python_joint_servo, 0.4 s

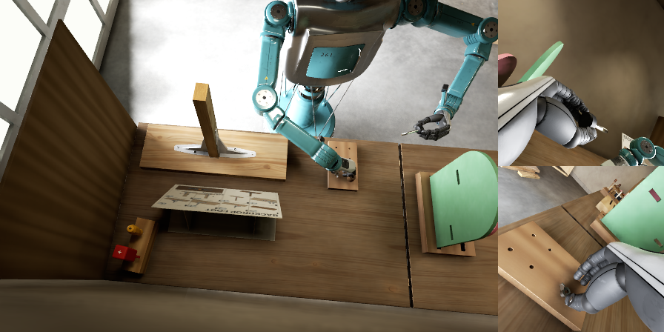R joints 82 19 -83 66 99 -56 -42, 567 -22 64, 0 0 -100, 17 99 0, 27, tips 15 26 125, 21 68 125, 4 68 125. L joints 64 77 -84 108 57 39 85, 499 231 258, 18 -98 0, -89 -17 -42, 22, tips 15 -27 124, 21 -65 125, 4 -62 126. Torso joints 290. Base. Camera 943 -428 1294, -33 4 -94, 9 100 1
right.servo_j([1.424, 0.327, -1.444, 1.145, 1.730, -0.969, -0.735])
right.gripper.move(0.027)
right.move_thumb(0.015, 0.026, 0.125)
right.move_index(0.021, 0.068, 0.125)
right.move_middle(0.004, 0.068, 0.125)
left.servo_j([1.113, 1.336, -1.461, 1.889, 0.996, 0.682, 1.481])
left.gripper.move(0.022)
left.move_thumb(0.015, -0.027, 0.124)
left.move_index(0.021, -0.065, 0.125)
left.move_middle(0.004, -0.062, 0.126)
torso.move(0.290)
base.move(0.000, 0.000, 0.000)

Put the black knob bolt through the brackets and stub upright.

right.servo_j([1.368, 0.311, -1.442, 1.107, 1.714, -0.934, -0.782])
right.move_index(0.021, 0.068, 0.126)
left.servo_j([1.114, 1.335, -1.461, 1.887, 0.995, 0.683, 1.483])
left.gripper.move(0.008)
left.move_thumb(0.017, -0.043, 0.120)
left.move_index(0.021, -0.054, 0.122)
left.move_middle(0.005, -0.056, 0.123)
